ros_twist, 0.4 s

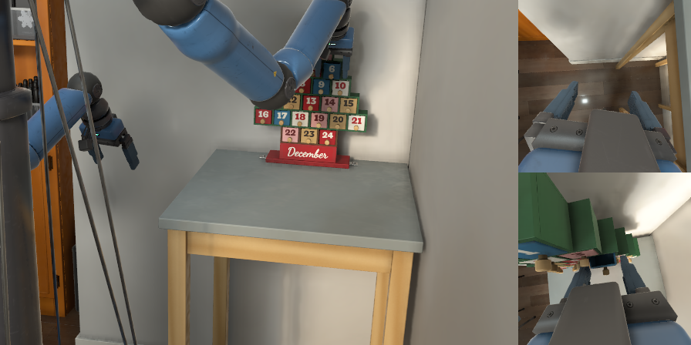R 780 -328 1016, 57 9 -82, 16 -99 0, 56. L 549 149 788, 50 -5 -87, -9 -100 0, 94. Base. Camera -852 -652 1259, 91 28 -30, 30 -95 4

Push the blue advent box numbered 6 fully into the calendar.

right_twist: {linear: {x: -0.054, y: -0.003, z: -0.010}, angular: {x: 0.00, y: 0.00, z: 0.00}}
right_gripper: {position: 0.056}
left_twist: {linear: {x: 0.000, y: 0.000, z: 0.000}, angular: {x: 0.00, y: 0.00, z: 0.00}}
left_gripper: {position: 0.094}
cmd_vel: {linear: {x: 0.000, y: 0.000}, angular: {z: 0.000}}
